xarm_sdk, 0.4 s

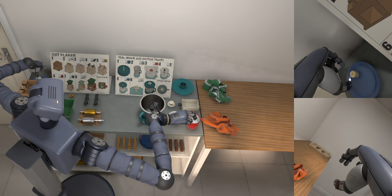R 527 -507 332, 45 -54 -71, 45 -55 70, 44, tips 15 17 124, 24 76 125, 7 76 125, -10 41 66, -22 39 59. L 471 647 116, -9 19 -98, -92 -39 1, 26, tips 15 -18 124, 15 -75 126, 6 -43 74, -10 -40 66, -21 -39 60. Base. Camera -274 -640 1460, 56 28 -78, 50 -86 5
right.set_servo_cartesian([526.7, -507.2, 332.2, 135.6, -0.3, 39.6])
right.set_gripper_position(393)
right.move_thumb(14.8, 16.9, 124.1)
right.move_index(24.1, 76.4, 125.1)
right.move_middle(6.6, 76.3, 125.1)
right.move_ring(-9.9, 40.6, 65.8)
right.move_little(-21.5, 39.0, 59.2)
left.set_servo_cartesian([471.2, 647.2, 115.7, 179.3, 11.9, -67.5])
left.set_gripper_position(227)
left.move_thumb(14.7, -18.4, 124.4)
left.move_index(15.3, -74.8, 125.8)
left.move_middle(6.5, -43.3, 73.9)
left.move_ring(-10.1, -39.9, 66.0)
left.move_little(-21.1, -39.4, 59.7)
base.move(0.0, 0.0, 0.0)

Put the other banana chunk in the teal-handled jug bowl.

right.move_thumb(15.0, 17.0, 124.2)
right.move_middle(6.6, 77.1, 125.0)
right.move_ring(-9.9, 40.3, 65.2)
right.move_little(-20.7, 39.1, 58.6)
left.set_servo_cartesian([477.3, 683.2, 88.3, 179.9, 14.9, -63.1])
left.set_gripper_position(225)
left.move_thumb(14.8, -18.2, 124.4)
left.move_middle(6.4, -43.4, 73.7)
left.move_ring(-10.2, -40.2, 65.3)
left.move_little(-21.6, -39.1, 59.1)
